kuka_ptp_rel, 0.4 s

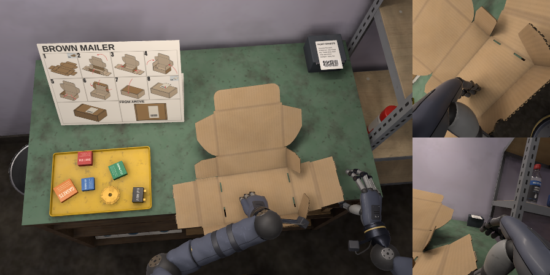R joints -7 64 -36 129 -48 -46 125, 471 -245 90, 68 33 -65, 73 -29 62, 82, tips 14 -2 124, 21 94 125, 4 95 125, -12 95 122, -28 95 107. L joints 38 17 -62 116 21 -110 61, 408 30 32, -25 11 -96, -97 6 25, 96, tips 16 11 123, 21 -106 124, 4 -106 125, -13 -107 122, -28 -104 102. Torso joints 681. Base. Camera 213 201 1266, 36 -3 -93, -8 -100 0

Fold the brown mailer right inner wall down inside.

R: PTP_REL {A1 22.72, A2 5.04, A3 -8.36, A4 -1.48, A5 50.88, A6 6.90, A7 -20.48}
R: GRIP(80.7)
L: PTP_REL {A1 0.01, A2 0.04, A3 0.04, A4 0.11, A5 0.05, A6 -0.06, A7 0.02}
